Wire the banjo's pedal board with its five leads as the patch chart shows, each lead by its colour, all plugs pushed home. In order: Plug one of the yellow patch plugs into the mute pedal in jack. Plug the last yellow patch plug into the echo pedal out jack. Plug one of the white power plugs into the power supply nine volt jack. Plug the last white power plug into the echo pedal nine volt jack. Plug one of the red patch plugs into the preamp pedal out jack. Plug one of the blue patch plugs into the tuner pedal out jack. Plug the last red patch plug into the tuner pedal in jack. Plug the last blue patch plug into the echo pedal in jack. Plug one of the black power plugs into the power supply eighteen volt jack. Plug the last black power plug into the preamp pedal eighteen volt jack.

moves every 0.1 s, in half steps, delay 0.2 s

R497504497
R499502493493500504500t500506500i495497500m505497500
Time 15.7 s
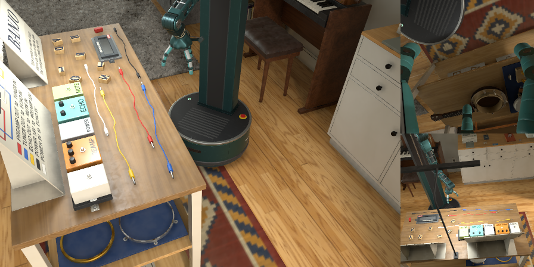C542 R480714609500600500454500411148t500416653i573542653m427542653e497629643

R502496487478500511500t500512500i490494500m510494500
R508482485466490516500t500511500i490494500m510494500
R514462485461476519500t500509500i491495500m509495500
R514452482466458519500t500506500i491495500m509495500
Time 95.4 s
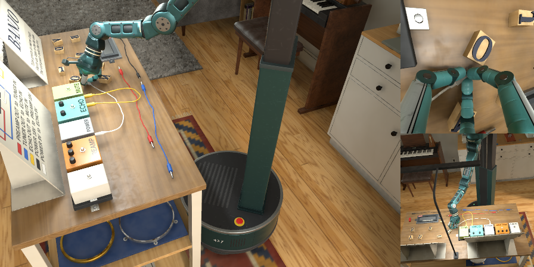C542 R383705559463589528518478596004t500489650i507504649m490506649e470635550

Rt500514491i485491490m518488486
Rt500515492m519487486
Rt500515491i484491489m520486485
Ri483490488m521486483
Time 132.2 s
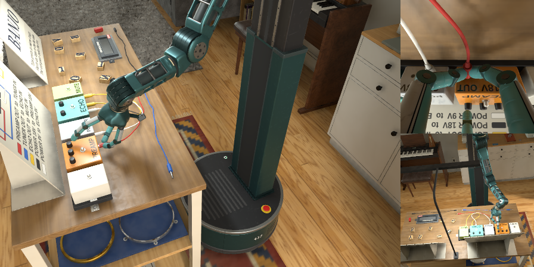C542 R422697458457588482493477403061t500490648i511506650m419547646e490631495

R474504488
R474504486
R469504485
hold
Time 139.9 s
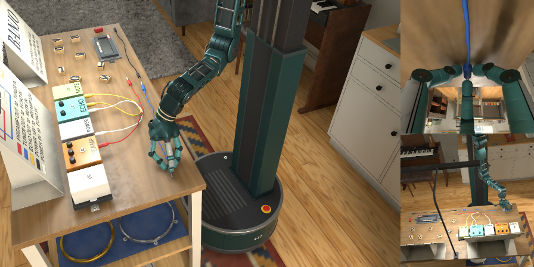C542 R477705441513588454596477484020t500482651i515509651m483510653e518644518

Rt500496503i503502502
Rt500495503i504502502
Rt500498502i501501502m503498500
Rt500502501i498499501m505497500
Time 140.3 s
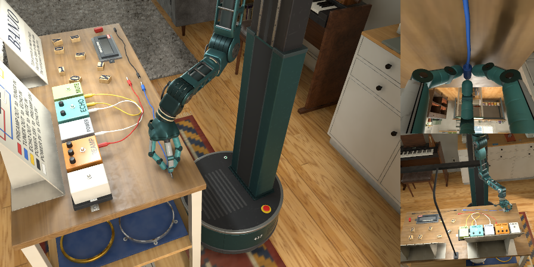C542 R477705441513588454596478484019t500484651i515509651m483510653e518644518

hold
Rt500500501i500500501m501500500
Rt500503498i495497497m508495495
hold
Ri494497498m509495496
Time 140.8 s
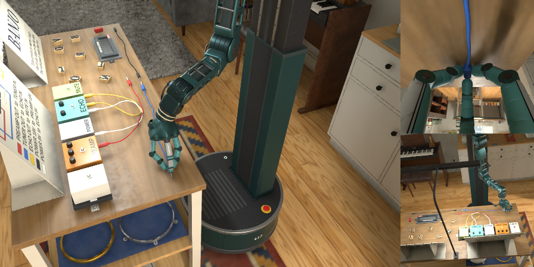C542 R477705441513588454596478484015t500485651i514508652m485508653e518644518

Rt500504499i494496498
Rt500505499i492496497
Rt500506498i492495496m508495496
R502514501t500507497i491494495m510494495
R502510501t500507497i490494495m511494495
Rt500508496i489493493m512493494
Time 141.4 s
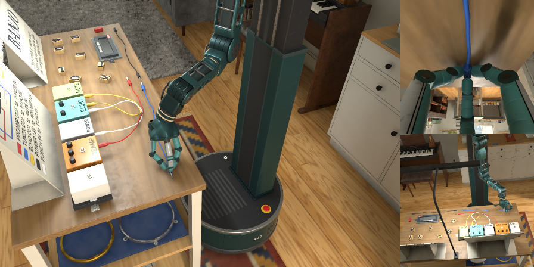C542 R477705440513588454596477485012t500486651i513507651m488507652e518644518

Rt500509496i488492493
R501510502t500510495i487492492m513492492
Rt500511495i486491492m514492492
Rt500512494i485491491m515491491
Ri485490490m516491490
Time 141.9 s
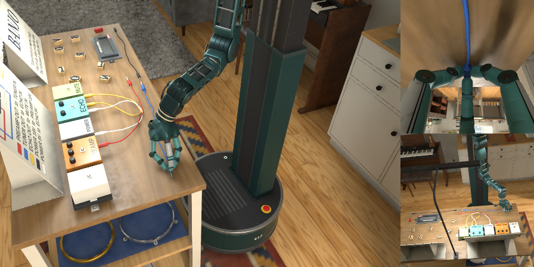C542 R477705440514588454596477484011t500487651i512507651m488507652e518644518

Rt500513493i484489489m517490489
Rt500514493i483489489m518490489
Rt500515492i482488488m519489488
Ri481488487m520488487
Rt500516491i480487486
Rt500517491i479487486m521487486
Rt500517490i479486485m522487485
Rt500518490i478486484m523486484
Rt500519489i477485483m524486483
Rt500519488i476485482m525485482
Rt500520488i476484481m525485481
Rt500521487i475484480m526484480
Ri474483479m527484479
Rt500522486i473483478m528483478
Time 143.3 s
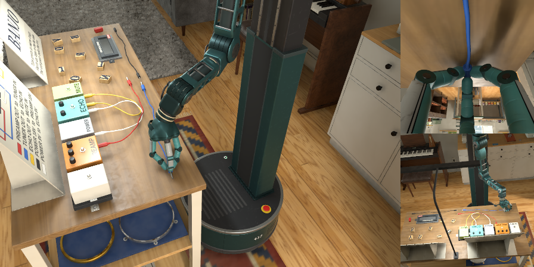C542 R477705440514588454596477484009t500488650i511507650m489506651e518644518

Rt500523486i473482478m529483477
Rt500523485i472482477m529483476
Rt500524484i471481475m530482475
Rt500525484i471481475m531482474
Rt500525483i470480474m531481473
Rt500526483i469480473m532481472
Rt500526482i468479472m533481471
Rt500527482i468479471m533480470
Rt500527481i467479470m534480469
Rt500528481i467478469m535479468
Ri467478469m533480469
Rt500525483m519489485
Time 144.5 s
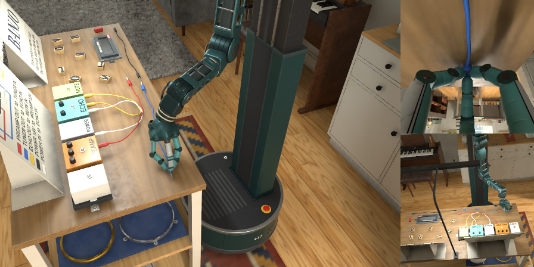C542 R477705440514588454596477485006t500490649i511506650m490506651e518644518

Ri466480468m491505499
Rm486508503
Rm479512507
Rm479512506
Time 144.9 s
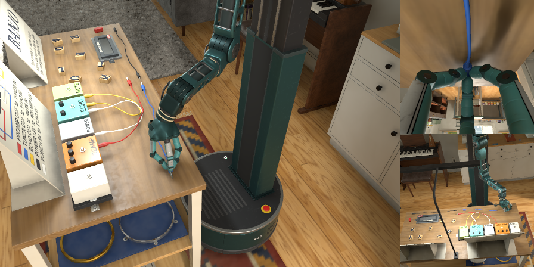C542 R477705440514588454596477484007t500491648i511506650m488507650e518644518

Rm478513503
Rm478513501
Ri465480468m478513500
Rm478513498
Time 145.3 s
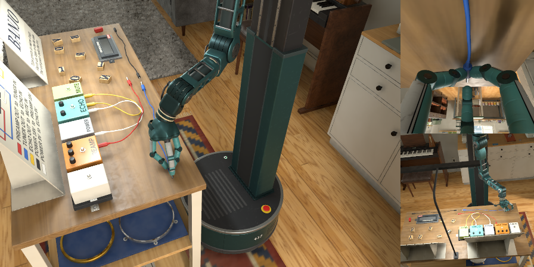C542 R477705440514588454596477484027t500491648i511506650m462522657e518644518

Rm478513495
Rt500524484m478513493
Rm479512491
hold
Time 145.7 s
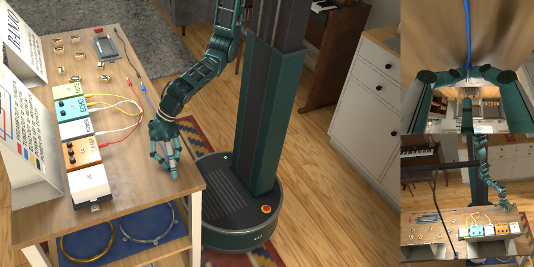C542 R477705440514588454596477484048t500491648i511506650m435538655e518644518

R498508507
R491490523501502498500
R483468539499506498500
R478450537498526494500
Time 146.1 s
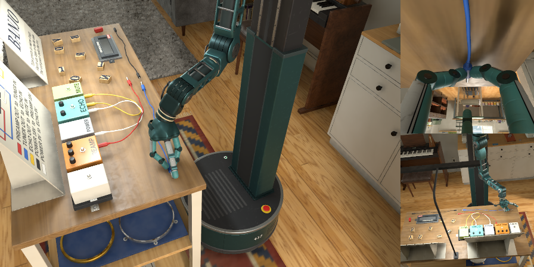C542 R477705441514588455596477484061t500491649i511506650m418547647e519645519

R480448526501546489500
R480454509503560487500
R479462497502564485500
R477468490500564484500
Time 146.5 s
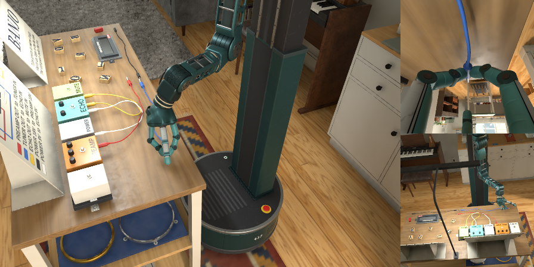C542 R473695448508587452589472464061t500491649i511506650m418547647e520645521

R474474488498562484500
R473480484496562486500
R472484480495562487500
R467492477493562487500
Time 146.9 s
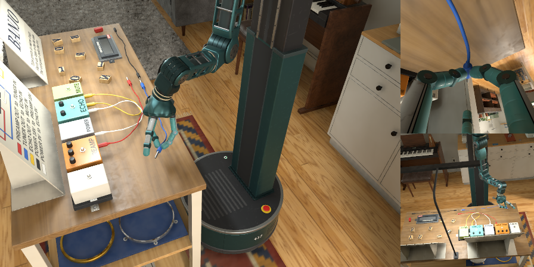C542 R469688446495587451560463429061t500491649i511506650m418547647e515644514

R464500474491562488500
R457508470489562488500
R455518468489560488500
R448536468492552492500
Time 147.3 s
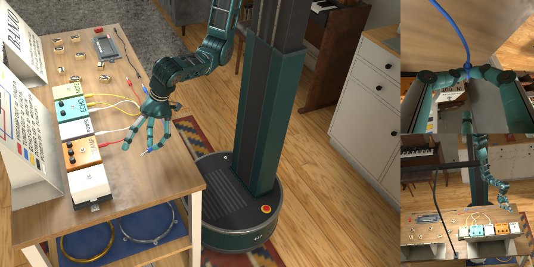C542 R462686442480585451521455413061t500491649i511506650m418547647e510641506

R448552468495538495500
R458556474497520497500
R471552483
R483534492
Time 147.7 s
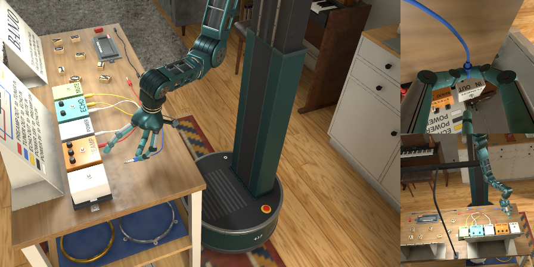C542 R452693436468584455489450414061t500491649i511506650m418547647e503637498

R493514498500500500500
hold
R499504498
hold
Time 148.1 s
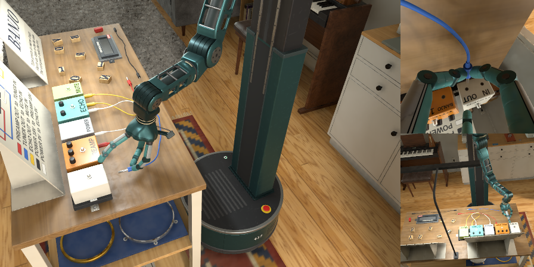C542 R449698435468584455488450414061t500491649i511506650m418548647e502636497

R493506496
R475504490
R459502484501502502500
R459502484
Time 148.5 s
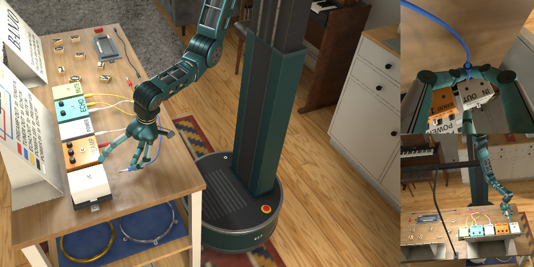C542 R449698434468584455488450414061t500491649i511506650m418547647e501636496

R470504487500500500500
R479506489
R481504490
R483506492
